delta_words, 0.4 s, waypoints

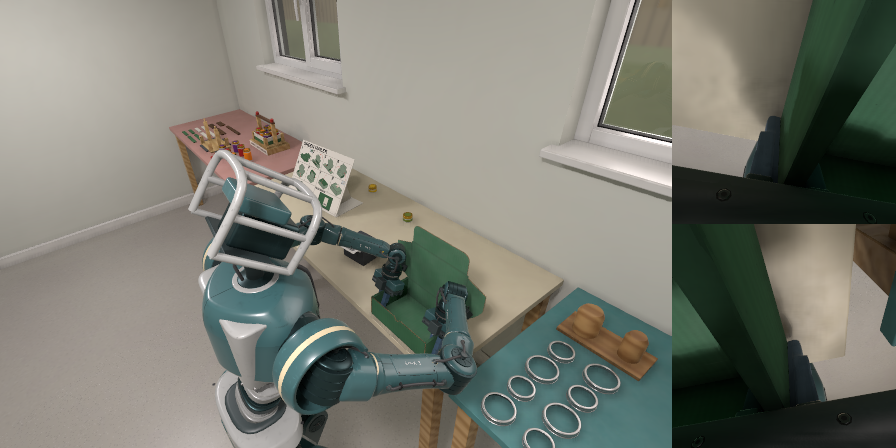R 219 1004 776, -29 93 -21, 57 -1 -82, 9. L 79 1005 983, -29 94 -19, 55 1 -83, 9. Base. Camera 1829, -5 55 83, 100 8 0

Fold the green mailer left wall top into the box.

R right 6 down 7 away 4 tipnear 1 cw 1 tipleft 2 close 9 L right 5 down 7 away 3 tipnear 2 tipleft 2 close 4 B500500500
